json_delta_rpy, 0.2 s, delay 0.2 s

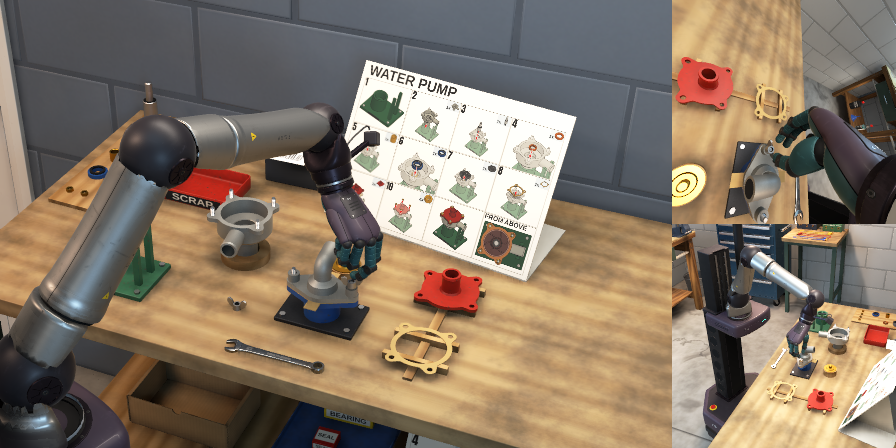R 580 -150 122, -4 16 -99, -14 -98 -15, 15, tips 15 32 125, 23 62 125, 6 62 125, -10 41 66, -21 39 60. Base. Camera -594 -1039 1187, 65 51 -56, 63 -78 2

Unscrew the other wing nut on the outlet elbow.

{"arm": {"position": {"x": -0.3, "y": 0.0, "z": 0.2}, "grip": 0.15}}
